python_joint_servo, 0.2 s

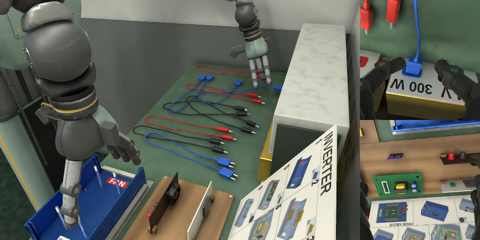R joints 123 50 -124 116 -74 15 62, 474 -281 215, 0 0 -100, 0 100 0, 126, tips 0 -75 145, 23 74 147, 0 74 147, -23 74 147. L joints 53 65 -57 81 -65 -17 14, 609 481 72, 36 -1 -93, -13 99 -6, 35, tips 0 27 145, 23 -100 132, 0 -25 146, -23 -101 131. Torso joints 780. Base. Camera 759 -522 567, -38 73 -57, 91 42 -7
right.servo_j([2.143, 0.879, -2.162, 2.032, -1.295, 0.257, 1.083])
right.gripper.move(0.126)
right.move_thumb(0.000, -0.075, 0.145)
right.move_index(0.023, 0.074, 0.147)
right.move_middle(0.000, 0.074, 0.147)
right.move_ring(-0.023, 0.074, 0.147)
left.servo_j([0.930, 1.131, -0.998, 1.422, -1.131, -0.297, 0.248])
left.gripper.move(0.035)
left.move_thumb(0.000, 0.027, 0.145)
left.move_index(0.023, -0.100, 0.132)
left.move_middle(0.000, -0.025, 0.146)
left.move_ring(-0.023, -0.101, 0.131)
torso.move(0.780)
base.move(0.000, 0.000, 0.000)

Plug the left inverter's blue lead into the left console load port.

right.servo_j([2.144, 0.880, -2.162, 2.033, -1.295, 0.257, 1.083])
left.servo_j([0.896, 1.153, -0.981, 1.492, -1.141, -0.367, 0.438])
left.move_index(0.023, -0.102, 0.129)
left.move_ring(-0.023, -0.103, 0.129)
